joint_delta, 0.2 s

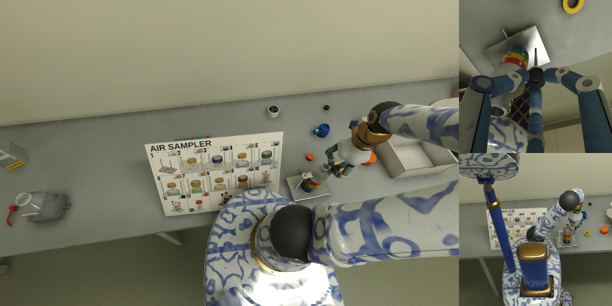R joints -68 -30 -107 132 -42 46 129, 271 -244 163, 0 0 -100, -76 -65 0, 23, tips 0 -18 146, 17 10 146, -18 11 146. Torso joints 574. Base. Head -6 60. Camera 7 144 782, 50 -5 -87, -10 -99 0

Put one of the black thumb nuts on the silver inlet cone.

R520496527497500516447503t500498500i501500500m499501500 B500500500
